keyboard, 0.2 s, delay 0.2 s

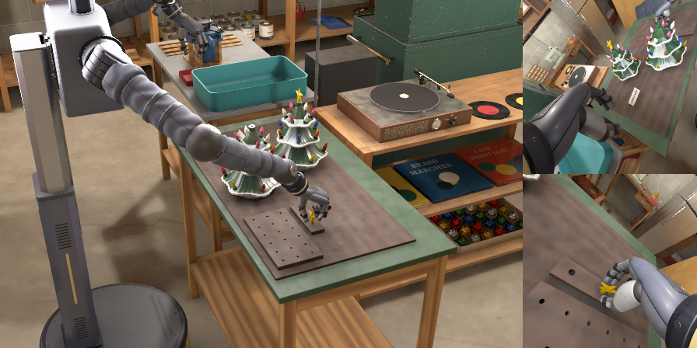R 149 1189 1718, -1 100 0, 92 0 40, 26, tips 14 27 125, 24 67 126, 6 67 125, -10 40 66, -21 39 59. L -249 885 2309, 1 100 0, -97 0 25, 34, tips 15 -22 124, 24 -71 125, 6 -71 125, -10 -40 66, -21 -39 59. Base. Camera 2037, 0 52 86, 100 1 0

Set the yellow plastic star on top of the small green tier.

-
